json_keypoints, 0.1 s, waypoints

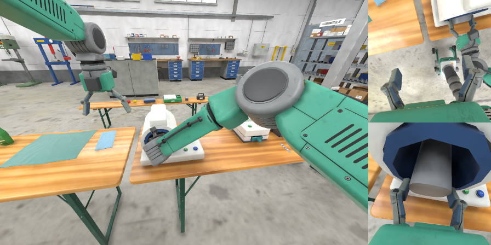R 637 72 856, 78 7 -62, 9 -100 0, 78. L 561 224 1087, 0 0 -100, 8 -100 0, 116. Base. Camera 135 -5 1282, 87 -7 -49, -7 -100 0
{"right": {"points": [542.9, 63.7, 930.1, 632.6, 120.5, 855.7, 641.0, 22.7, 856.0]}, "left": {"points": [560.8, 223.7, 1207.4, 565.8, 156.0, 1087.3, 555.4, 291.6, 1087.4]}, "base": [0.0, 0.0, 0.000]}

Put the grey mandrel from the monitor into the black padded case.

{"right": {"points": [465.4, 57.7, 932.1, 556.0, 109.0, 857.8, 563.0, 20.8, 858.2]}, "left": {"points": [574.8, 131.3, 1153.3, 579.6, 63.6, 1033.3, 569.9, 199.3, 1033.4]}, "base": [0.3, 0.6, 0.000]}
